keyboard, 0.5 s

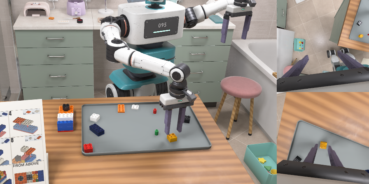R 180 785 1136, 0 100 1, -93 0 -37, 44. L 501 541 1601, 0 100 0, -87 0 -49, 128. Base. Camera 838, 2 48 88, 100 -5 0

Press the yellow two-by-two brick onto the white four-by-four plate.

R> f10
